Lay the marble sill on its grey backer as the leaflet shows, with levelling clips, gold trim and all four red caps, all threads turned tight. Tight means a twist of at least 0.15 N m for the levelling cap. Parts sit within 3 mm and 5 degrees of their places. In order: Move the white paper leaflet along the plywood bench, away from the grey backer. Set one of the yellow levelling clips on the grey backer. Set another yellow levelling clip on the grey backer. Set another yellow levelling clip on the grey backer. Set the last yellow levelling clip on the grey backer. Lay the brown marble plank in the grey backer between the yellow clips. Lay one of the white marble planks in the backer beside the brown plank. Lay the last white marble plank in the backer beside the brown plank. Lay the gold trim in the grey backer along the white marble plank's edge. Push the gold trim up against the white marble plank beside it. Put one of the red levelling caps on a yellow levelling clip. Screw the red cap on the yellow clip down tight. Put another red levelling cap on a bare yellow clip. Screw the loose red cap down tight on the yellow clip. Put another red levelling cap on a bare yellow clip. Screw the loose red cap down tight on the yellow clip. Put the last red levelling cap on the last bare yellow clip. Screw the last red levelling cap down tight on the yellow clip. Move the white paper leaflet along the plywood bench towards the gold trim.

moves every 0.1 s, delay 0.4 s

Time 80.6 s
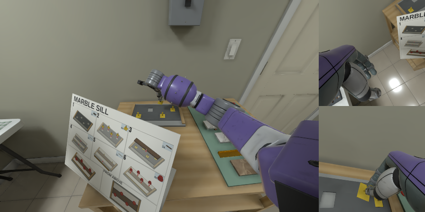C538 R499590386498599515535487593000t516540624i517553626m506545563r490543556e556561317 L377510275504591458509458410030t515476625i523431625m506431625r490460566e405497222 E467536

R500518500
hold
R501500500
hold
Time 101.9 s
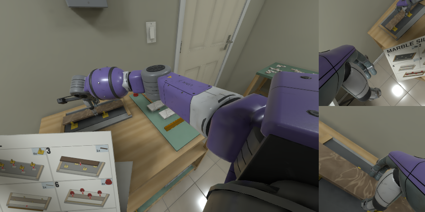C543 R411601351500600500448500585052t515514625i524581625m506581625r490543556e499542322 L368508242515591460532458415030t515476625i523431625m506431625r490460566e408495197 E451541

R501502500
R502501501
R503499502
R502500501501500499500
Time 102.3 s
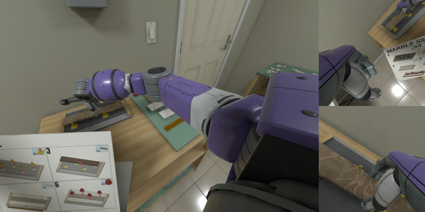C543 R411604351497600498448500585052t515514625i524581625m506581625r490543556e500544322 L368508242515591460532458415030t515476625i523431625m506431625r490460566e408495197 E451541

R501501501
R501503500501500498500
R500503500501500498500e495497498
R501501500501500498500
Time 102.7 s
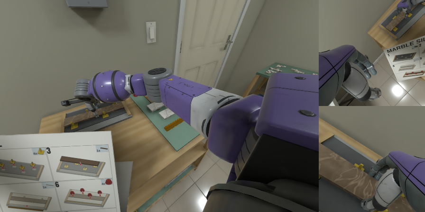C543 R411605351497600498448500585052t515514625i524581625m506581625r490543556e501544323 L368508242515591460532458415030t515476625i523431625m506431625r490460566e408495197 E451541

R501500501
hold
hold
R501502500t502526494i498487498m500487497
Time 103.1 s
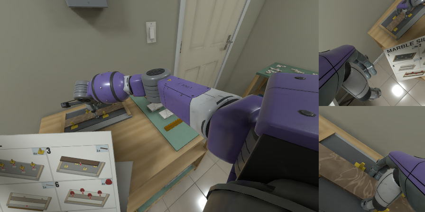C543 R411606351499600500447500585052t515514625i524581625m506581625r490543556e499544322 L368508242515591460532458415030t515476625i523431625m506431625r490460566e408495197 E451541

Rt500509499i499496500m500496499
Rt500499500i500501500m500501500
Rt500499500i501501500m500501500
Rt500499500i500502500m500502500
Rt500498500i500502500m500503500
Rt500494500i500506500m500506500r500499501
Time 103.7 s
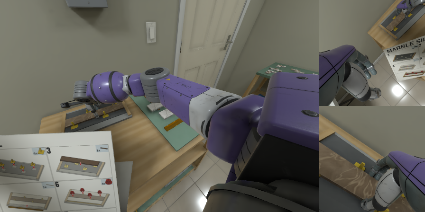C543 R411606351500600501447500585053t515513624i524581625m506581625r490543556e499544322 L368508242515591460532458415030t515476625i523431625m506431625r490460566e408495198 E451541

R500501500t500489500i500510500m500511500r500499505
Ri500508500m500511500r500497506
R500501500i500504500m500509500r500498507
R500500500t500501500i500499500m500506500r500499505
R500492500t500503500i500497500
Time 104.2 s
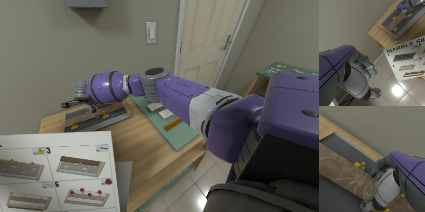C543 R411606351500600501447500585058t515511624i524584625m506584625r490543556e499544322 L368508242515591460532458415030t515476625i523431625m506431625r490460566e408495197 E451541

R500484500r500500502
R500479500m500496500
R500481500t500501500m500493500
R500489500
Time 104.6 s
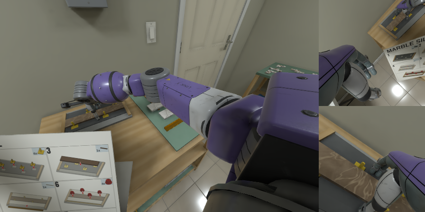C543 R412606351500600501447500585077t515501624i524592626m506594625r490540564e499544322 L368508242515591460532458415030t515476625i523431625m506431625r490460566e408495197 E451541

hold
R500499500
hold
hold
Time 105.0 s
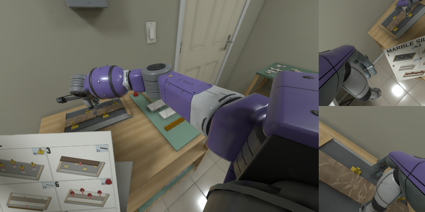C543 R412600351500600501447500585073t515504624i524590625m506594625r490540566e500541323 L368508242515591460532458415030t515476625i523431625m506431625r490460566e408495197 E451541

hold
hold
Re501514498
Re501524496
